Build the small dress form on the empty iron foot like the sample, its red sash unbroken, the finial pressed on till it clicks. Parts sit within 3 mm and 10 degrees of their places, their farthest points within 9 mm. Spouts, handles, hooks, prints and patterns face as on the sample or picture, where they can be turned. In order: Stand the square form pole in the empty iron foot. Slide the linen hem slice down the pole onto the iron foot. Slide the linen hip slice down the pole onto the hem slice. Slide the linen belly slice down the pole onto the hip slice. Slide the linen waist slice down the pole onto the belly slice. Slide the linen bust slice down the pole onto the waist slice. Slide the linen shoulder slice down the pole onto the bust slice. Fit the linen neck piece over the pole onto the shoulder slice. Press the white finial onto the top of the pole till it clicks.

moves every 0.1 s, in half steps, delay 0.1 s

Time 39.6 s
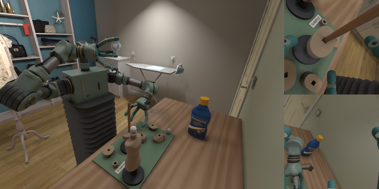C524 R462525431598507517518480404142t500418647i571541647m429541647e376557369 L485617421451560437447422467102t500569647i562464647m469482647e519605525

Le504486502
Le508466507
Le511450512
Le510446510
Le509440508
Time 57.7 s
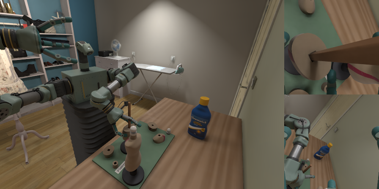C524 R425509390582507557557480421142t500418647i571541647m429541647e351569365 L480620400568571485562432460118t500582646i573458646m471483647e477552463

L438454517e467474491
L424448521e460468491
L418454526
L417482541501500502500
L419518556500498504500
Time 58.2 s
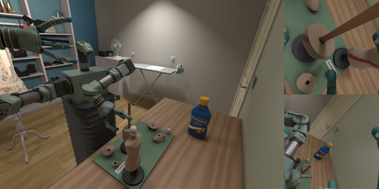C524 R424509390582507557557480421142t500418647i571541647m429541647e351569365 L464610404568571485562432460118t500583646i573458646m471483647e470545462

L436550576501498506500
L460566590501496509500
L502566600502498508500
L538560603503496510500
L570552598502498508500
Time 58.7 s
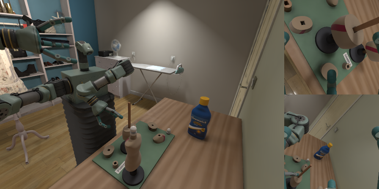C524 R424509390582507557557480421142t500418647i571541647m429541647e351569365 L456622421565574486565435461118t500583646i573458646m471483647e476550463

L585550587501496509500
L592554560501496509500
L589562527502496508500
L574558496
L552546479502500503500
